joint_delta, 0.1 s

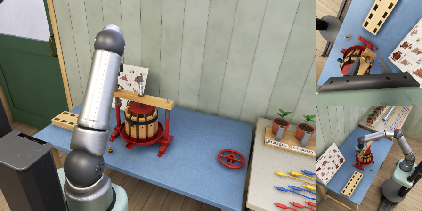R joints -5 34 29 80 -17 70 -93, 571 232 300, 1 0 -100, 78 62 0, 56. Torso joints 504. Base. Camera -347 -399 832, 79 34 -51, 40 -92 2

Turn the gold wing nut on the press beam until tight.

R505496501507503499497500 B500500500
